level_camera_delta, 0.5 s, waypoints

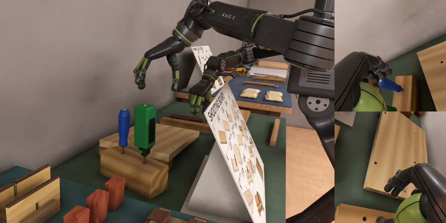R 159 319 1204, -3 100 0, -63 -2 -78, 43, tips 15 18 125, 24 76 126, 6 75 125, -10 40 66, -21 39 59. L -15 147 813, 0 100 1, 99 0 -15, 73, tips 15 -3 124, 21 -91 126, 4 -91 125, -12 -91 122, -28 -93 108. Base. Camera 408, 2 26 97, 100 -7 0

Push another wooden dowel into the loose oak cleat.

R582497430494570507474t500513500i500486500m500487500r500500500l500500500 L499500500500500500501i500500500m500500500r500500500l500500500 B500500500
